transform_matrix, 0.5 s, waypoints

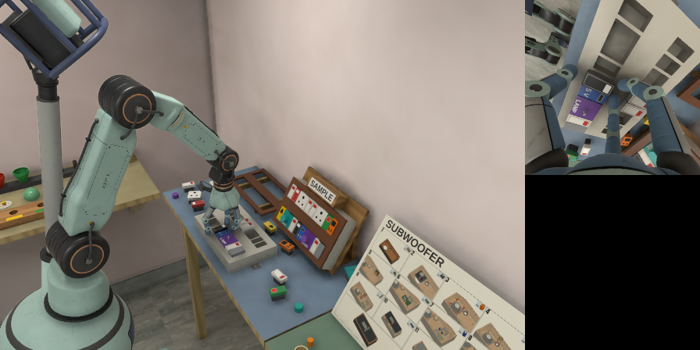R 379 144 861, 1 7 -100, 99 11 2, 49, tips 0 -62 146, 15 9 148, -15 11 149. Base. Camera 60 -991 1735, 31 80 -51, 93 -38 -2
matrix: -0.106 0.994 0.010 0.379 0.992 0.105 0.071 0.144 0.069 0.018 -0.997 0.861; gripper: 0.049; thumb: 0.000 -0.062 0.146; index: 0.015 0.009 0.148; middle: -0.015 0.011 0.149
base: 0.000 0.000 0.000

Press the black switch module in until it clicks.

matrix: 0.042 0.999 0.014 0.379 0.998 -0.043 0.051 0.144 0.051 0.011 -0.999 0.879; gripper: 0.047; index: 0.014 0.009 0.148; middle: -0.015 0.009 0.147
